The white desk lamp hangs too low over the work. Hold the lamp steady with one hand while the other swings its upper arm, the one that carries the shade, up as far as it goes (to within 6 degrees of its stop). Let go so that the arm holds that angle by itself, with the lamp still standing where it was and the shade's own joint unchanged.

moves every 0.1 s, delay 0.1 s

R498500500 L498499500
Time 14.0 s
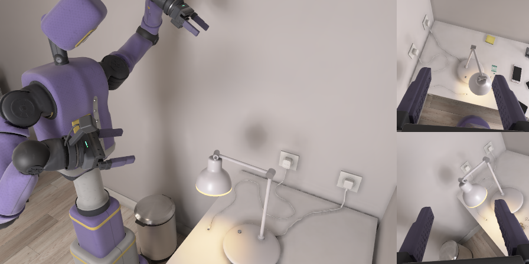C531 R460593389579524556545539420068e386624371 L503553489575557468461500408068e451567538

L498501500
R498503500e499502498 L498503500e500503500
R498507500e497504497 L498506500e498505500
R498510500e497507497 L498510500e498508500
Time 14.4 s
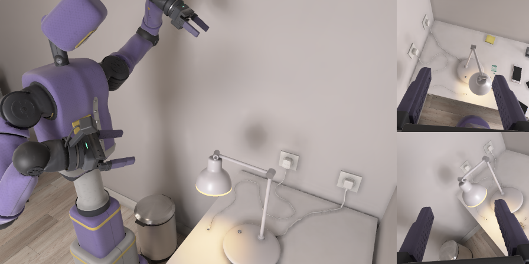C531 R460594389579524556545539420068e386624371 L503554489575557468460500408068e451568538

R499512500e498510497 L498513500e499512500
R499516500e499514497 L498516500e499515500
R498519500e498517498 L498519500e499518500
R498522500e497519499 L498522500e502522500
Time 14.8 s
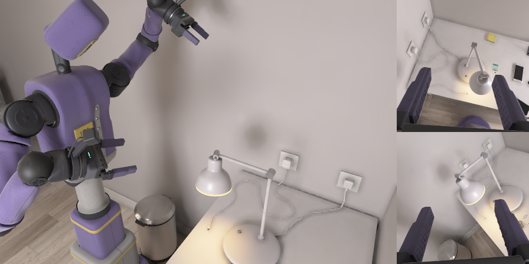C531 R460601389579524556545539420068e384629370 L503561489575557468460500408068e450574538

R498524500e496520500 L498524500e504525500
R498523500e497519499 L499523500e503523500
R499520500e499518498 L499520501e500519499
R499520500e500518498 L498520501e500520499
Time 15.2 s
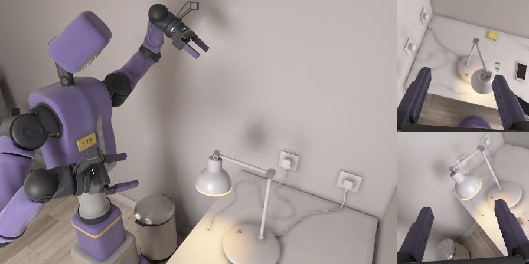C531 R460611389579524556545539420068e382637369 L503572489575557468460500408068e451584539

R498519499e499518498 L498520500e501520499
R498520500e499519498 L498520500e501520499
R498520500e500519498 L498520500e500520499
R498520500e500520498 L498520500e501520499
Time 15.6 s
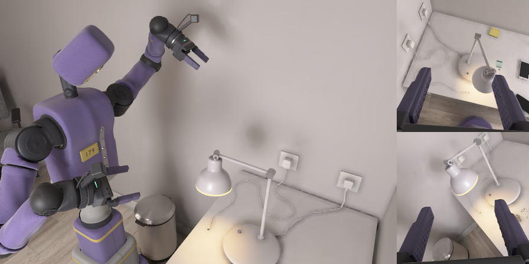C531 R460620389579524556545539420068e382646369 L503581489575557468461500408068e452594538

R499519500e501519498 L498519500e500519499
R499520500e500519498 L498520500e501520499
R498520500e500519498 L498520500e501520499
R498521500e500520499 L499520500e501520499
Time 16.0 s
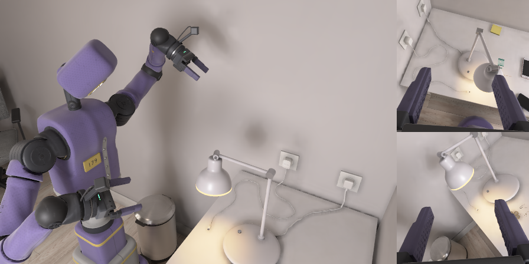C531 R460629389579524556545539420068e381654368 L503590489575557468460500408068e452603538

R499520500e500519499 L499520501e501520499
R499519500e500518498 L498519501e501520499
R498518500e501519498 L498519500e501519499
R498518500e501519498 L498519500e501519499
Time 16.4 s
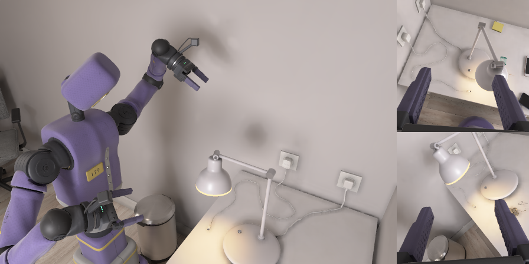C531 R460638389579524556545539420068e381663367 L503599489575557468460500408068e452612538

R498521500e500519499 L499521500e502521499
R499521500e500519499 L499521500e502521499
R499519500e500518498 L498519500e502520499
R498518500e500518498 L498519501e502519499
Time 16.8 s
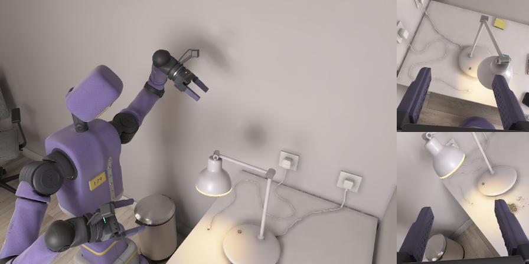C531 R460647389579524556545539420068e380672367 L503608489575557468460500408068e453622538

R498518500e501519498 L499518501e502519499
R499518500e501519498 L499518500e501518498
R499520500e500519498 L499520500e502520499
R498519500e500519498 L498519500e502520499
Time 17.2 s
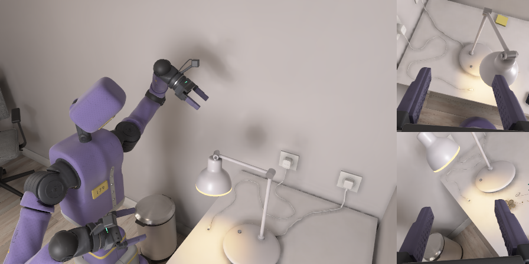C531 R460656389579524556545539420068e380680366 L504616489575557468461500408068e454631537

R498519500e500519498 L498519500e502520498
R499520500e500519498 L498520500e502520498
R499520500e501519498 L498520500e502521499
R499520500e500520498 L499521501e503522498
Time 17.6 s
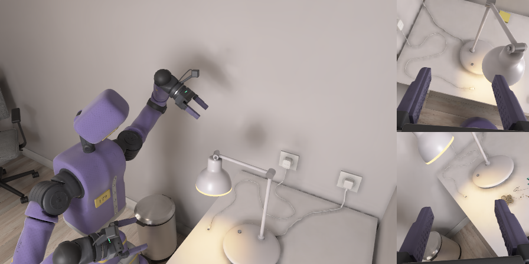C531 R460665389579524556545539420068e379688365 L503625489575557468460500408068e454640537

R498521501e500520498 L499521501e504522498
R498521501e500520498 L498520500e502521498
R498520500e501520498 L498520500e502521498
R499519500e501520498 L498520501e502521498
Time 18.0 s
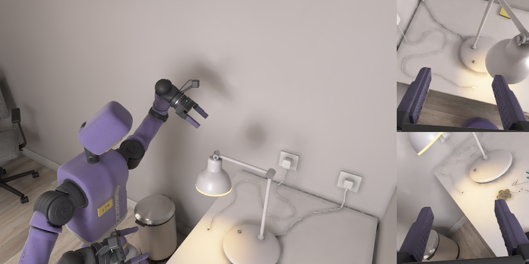C531 R460674389579524556545539420068e379697364 L503634489575557468460500408068e455650536

R499520500e501519498 L499520501e502521498
R498519500e500519498 L499519500e502520498
R498518500e501518497 L498518500e501518498
R499515500e502516495 L498515501e498515499
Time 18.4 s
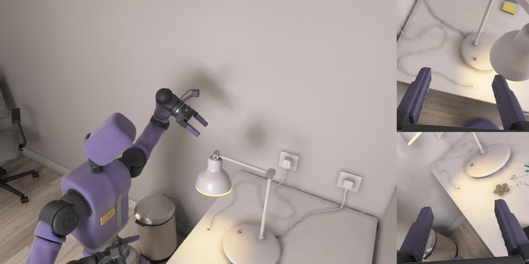C531 R460683389579524556545539420068e379706364 L503643489575557468460500408068e456660536

R499511501e501512496 L498511501e498511499
R498507501e500507498 L498508500e499508499
R498504500e499504499 L498505500e500505499
hold
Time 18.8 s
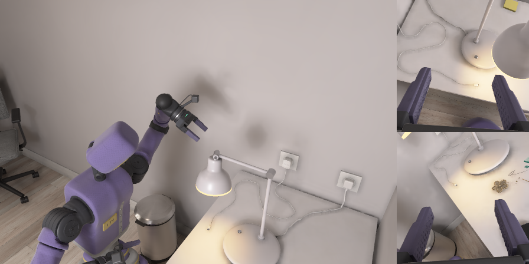C531 R460687389579524556545539420068e379711362 L503648489575557468460500408068e455665535

hold
R499501501
R503503503499500500500 L502502499497501502500
R507504506498500501500 L506504498493502505500
R511505509497500501500 L509506496490504507500
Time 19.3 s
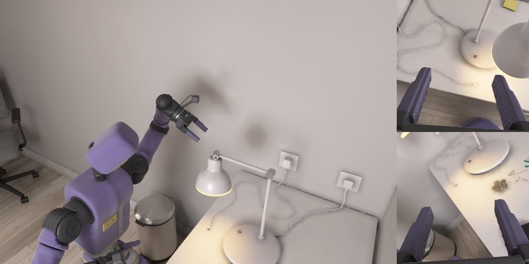C531 R460688390579524556545538419068e379711362 L503648489574558466460498408068e456666535

R514506510496500501500 L510507495489504509500
R516507511496500502500 L511507494488504510500e514510496
R517508511496501502500 L512507494486505510500e508508498
R517508512496501501500 L512508494486505510500
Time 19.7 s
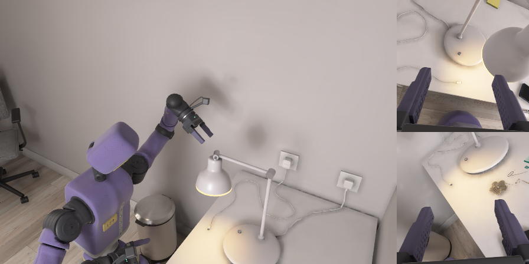C531 R467691394578529555545535418068e385710359 L509651487564560452456477413068e462670534

R516508512495500501500 L511507495486505510500
R516508512495500502500 L512507494486505510500
R517508512496500502500 L512507494486504510500
R517508511496500501500 L512506493486504510500
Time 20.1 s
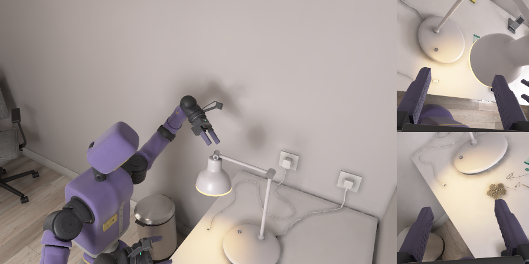C531 R475695400578535552543530415068e395711359 L515655484550557435455452424068e463672534

R517509511495500501500 L512505493486505511500
R517509511495501502500 L511505493486505511500
R517509511496501502500 L511505493487505510500
R516508511496500501500 L511505493487505510500
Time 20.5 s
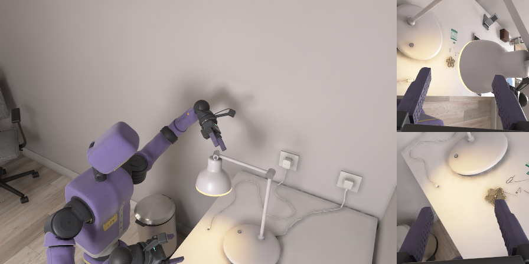C531 R483699405577541549543525413068e406712362 L521658481535548420461430440068e466674532

R516509511495500502500 L512505493486504510500
R517509511495501502500 L512504492486504510500
R517509511496501501500 L512504492486505510500
R516509511496500501500 L512504492486505510500
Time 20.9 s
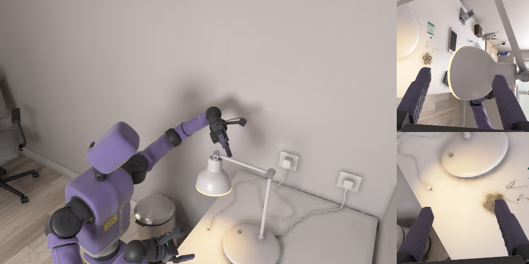C531 R492703410576546546541520411068e415713365 L527660478523535409470414460068e471676529

R516510510496500502500 L511503491486505511500
R516510510496500502500 L511503491486505511500
R516510510495500501500 L511502491486504510500
R516511510495501501500 L511501490486504510500
